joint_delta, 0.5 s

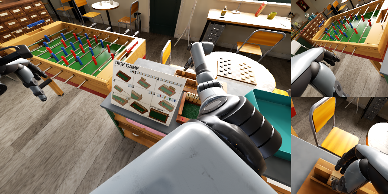R joints 22 48 25 52 33 -74 28, 501 -705 69, 6 38 -92, 50 -81 -30, 23, tips 17 26 124, 25 65 125, 6 66 125, -13 41 67. L joints 60 65 -39 134 61 -97 72, 516 123 354, 0 0 -100, -100 0 0, 96, tips 17 13 122, 29 -106 123, 6 -107 125, -18 -107 121. Torso joints 720. Base. Head -34 54. Camera 111 -41 625, 49 -33 -81, -56 -83 0

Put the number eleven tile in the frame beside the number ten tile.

R495492499503496507503485t500507500i499492500m500492499r500500500 B500500500
